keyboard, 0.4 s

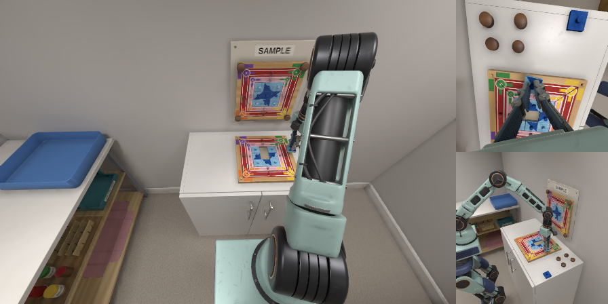R 328 627 559, 0 100 1, 39 1 -92, 12. Base. Camera 1509, 0 77 63, 100 0 0

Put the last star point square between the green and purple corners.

> a48 f2 w9 e29 x12
